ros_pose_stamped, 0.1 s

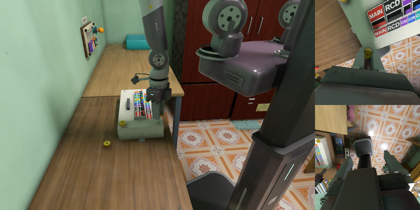R 387 -144 371, 0 0 -100, 0 -100 0, 94. L 146 350 105, -1 -1 -100, 58 -82 0, 23. Base. Camera -372 630 502, 75 -40 -52, -46 -89 2
right_pose: {position: {x: 0.3874, y: -0.1440, z: 0.3706}, orientation: {x: 1.000, y: 0.000, z: 0.000, w: 0.001}}
right_gripper: {position: 0.0940}
left_pose: {position: {x: 0.1465, y: 0.3497, z: 0.1049}, orientation: {x: 0.953, y: 0.303, z: -0.005, w: 0.003}}
left_gripper: {position: 0.0228}
base: {forward: 0.0000, left: 0.0000, turn_left: 0.000}

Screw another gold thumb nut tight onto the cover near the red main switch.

right_pose: {position: {x: 0.3874, y: -0.1441, z: 0.3705}, orientation: {x: 1.000, y: 0.000, z: 0.000, w: 0.000}}
left_pose: {position: {x: 0.1501, y: 0.3451, z: 0.0916}, orientation: {x: 0.946, y: 0.324, z: -0.005, w: 0.004}}
left_gripper: {position: 0.0008}
